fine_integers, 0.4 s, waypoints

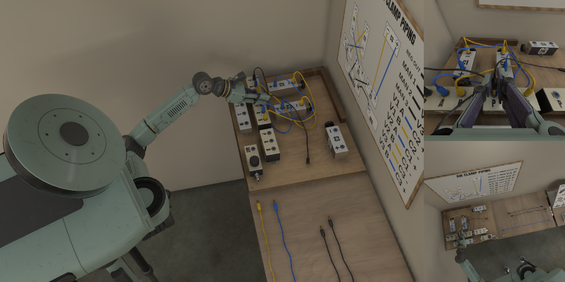R 785 316 107, 80 -30 -51, -33 -94 3, 11. Base. Camera 244 -646 1326, 19 58 -80, 88 -45 -12
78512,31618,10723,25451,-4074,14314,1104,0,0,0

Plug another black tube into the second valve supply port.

77349,31939,10240,25471,-4076,14270,0,-3,2,3
